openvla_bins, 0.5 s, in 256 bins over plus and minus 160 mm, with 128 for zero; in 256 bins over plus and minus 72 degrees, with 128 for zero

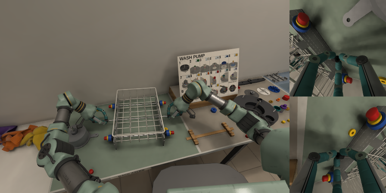R 158 119 835, -46 67 58, -88 -28 -37, 12, tips 0 -11 145, 14 6 146, -15 5 146. L -242 145 817, 62 54 58, -79 48 39, 13, tips 0 12 144, 15 -6 146, -15 -6 146. Base. Camera 1571, -2 -72 -69

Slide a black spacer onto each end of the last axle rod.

116 129 128 128 126 130 0 128 128 128 128 128 128 128 128 128 140 128 128 128 129 126 0 128 128 128 128 128 128 128 128 128 128 128 128
